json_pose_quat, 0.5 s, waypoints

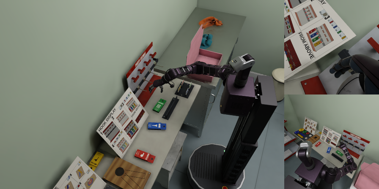R 580 -121 195, 17 4 -98, 94 28 17, 72, tips 13 -3 104, 20 82 105, 5 82 105, -8 34 55, -18 33 50. Base. Camera 328 1053 1527, 20 -63 -75, -97 -22 -6
{"arm": {"position": [0.580, -0.121, 0.195], "rotation": [0.054, 0.597, 0.798, 0.068], "gripper": 0.072, "thumb": [0.013, -0.003, 0.104], "index": [0.020, 0.082, 0.105], "middle": [0.005, 0.082, 0.105], "ring": [-0.008, 0.034, 0.055], "little": [-0.018, 0.033, 0.050]}, "base": [0.000, 0.000, 0.000]}

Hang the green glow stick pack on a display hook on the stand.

{"arm": {"position": [0.561, -0.125, 0.114], "rotation": [-0.100, 0.772, 0.606, 0.163], "index": [0.020, 0.081, 0.105]}}
